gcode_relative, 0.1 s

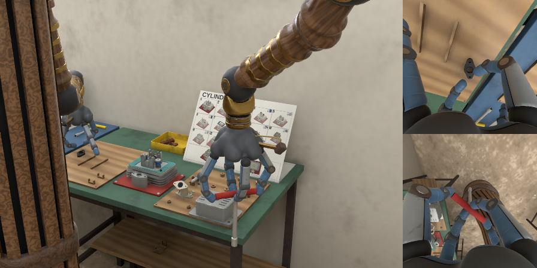R 314 -352 239, 0 0 -100, -91 42 0, 103, tips 0 -61 178, 14 0 178, 0 61 178, -13 0 178. L 378 627 39, 0 0 -100, -100 1 0, 29, tips 0 25 163, 146 0 157, 0 -24 162, -146 0 157. Base. Camera -441 -1088 807, 61 70 -36, 75 -66 0

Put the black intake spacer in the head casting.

T1 G91 G1 X0.0 Y0.0 Z0.0 A0.0 B0.0 C0.0 S88.2
T2 G91 G1 X0.4 Y0.5 Z-3.1 A0.0 B0.0 C0.2 S29.1
